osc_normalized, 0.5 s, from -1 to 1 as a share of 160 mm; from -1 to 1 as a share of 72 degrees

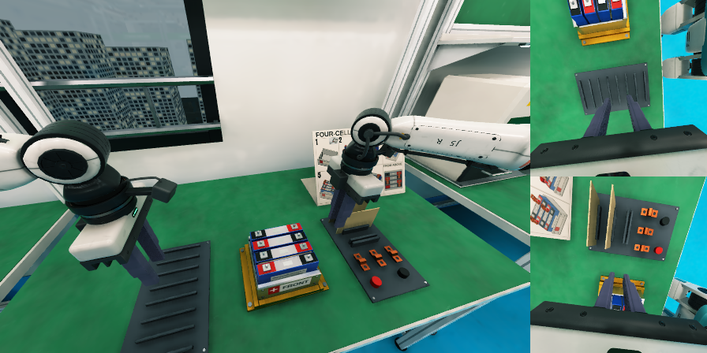R 438 -279 144, 0 2 -100, -100 -2 0, 20. L 383 163 166, 0 0 -100, -100 -2 0, 38. Base. Camera 156 -18 520, 80 -17 -58, -21 -98 0

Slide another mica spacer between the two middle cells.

[0.218, -0.603, -0.066, -0.003, -0.002, 0.000, 0.69, 0.000, 0.000, 0.000, 0.000, 0.000, 0.000, 0.41, 0.000, 0.000, 0.000]
